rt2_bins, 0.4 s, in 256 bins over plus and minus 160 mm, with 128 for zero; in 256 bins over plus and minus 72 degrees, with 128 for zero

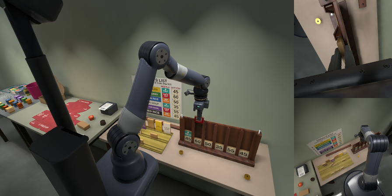R 471 -223 219, 0 -1 -100, 100 1 0, 10. Base. Camera -293 -367 764, 75 48 -46, 49 -87 -11

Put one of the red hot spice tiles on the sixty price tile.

0 131 128 123 128 113 128 235 128 128 128
